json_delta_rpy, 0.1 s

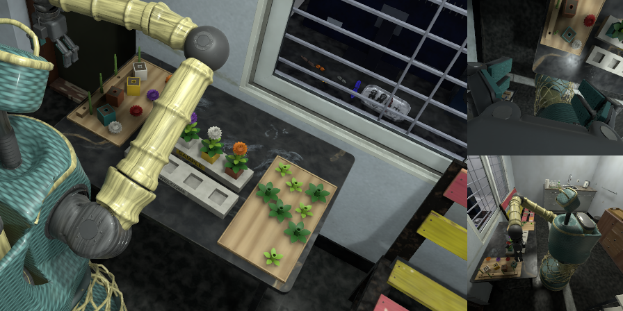R 463 257 356, 0 0 -100, 0 -100 0, 112. Base. Camera -382 -664 1428, 60 20 -77, 49 -86 15

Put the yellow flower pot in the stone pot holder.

{"arm": {"position": {"x": 6.8, "y": -1.6, "z": -4.6}, "rotation": {"roll": 0.0, "pitch": 0.0, "yaw": -1.5}, "grip": 0.64}}
